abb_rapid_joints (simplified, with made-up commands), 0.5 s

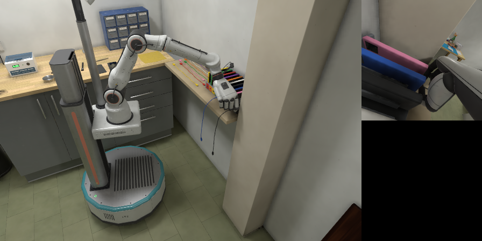R joints 10 23 89 -58 60 77, 711 -221 924, 17 2 -99, 20 -98 2, 0, tips 22 52 155, 27 82 158, 9 63 89, -15 61 79, -31 59 73. Torso joints 394. Base. Camera 232 -1282 1728, 14 78 -61, 98 -18 -1
MoveAbsJ [10.1,22.9,89.4,-57.9,60.3,77.4], v10, fine, tool0;
g_MoveTo 0.0;
Set_thumb [22.3,51.5,154.5];
Set_index [26.5,81.9,158.2];
Set_middle [9.3,63.5,89.3];
Set_ring [-14.6,61.3,79.5];
Set_little [-31.2,59.1,72.7];
Set_torso [394.4];
Set_base [0.0,0.0,0.0];

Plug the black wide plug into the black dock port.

MoveAbsJ [9.9,23.5,88.5,-57.7,60.3,77.1], v10, fine, tool0;
g_MoveTo 0.1;
Set_thumb [27.5,69.3,145.5];
Set_index [28.6,64.2,148.2];
Set_middle [9.3,63.6,89.4];
Set_ring [-14.1,61.9,78.9];
Set_little [-30.2,58.5,73.2];
